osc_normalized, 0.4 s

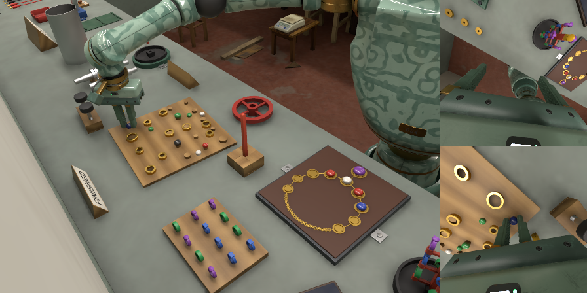R 487 -625 883, 0 0 -100, 48 -88 0, 17. L 457 242 1087, 0 0 -100, 0 -100 0, 110. Base. Camera 944 49 1450, -58 -47 -66, -57 82 -8

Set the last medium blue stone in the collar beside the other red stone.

[-0.017, 0.037, 0.153, 0.000, 0.000, 0.000, 0.82, 0.000, 0.000, 0.000, 0.000, 0.000, 0.000, -1.00, 0.000, 0.000, 0.000]
